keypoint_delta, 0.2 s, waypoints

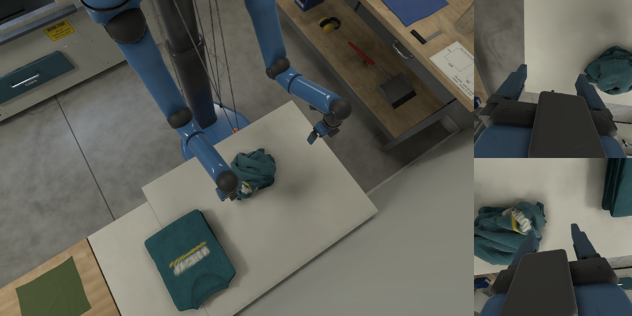R -31 1100 188, 0 100 0, -85 0 -52, 66. L 350 1013 420, 0 100 0, -85 0 -53, 94. Base. Camera 1243, 0 95 30, 100 0 0

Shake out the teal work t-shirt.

R516527513 L500500500 B500500500
